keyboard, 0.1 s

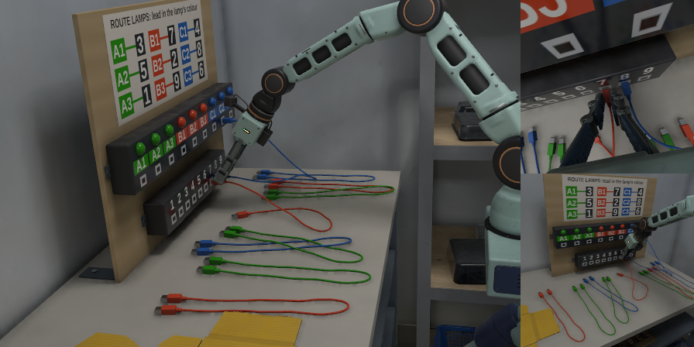R -128 479 1447, -55 82 15, 26 0 96, 14. Base. Camera 570, -2 32 95, 100 7 0

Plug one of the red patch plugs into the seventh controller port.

> a4 w1 x14
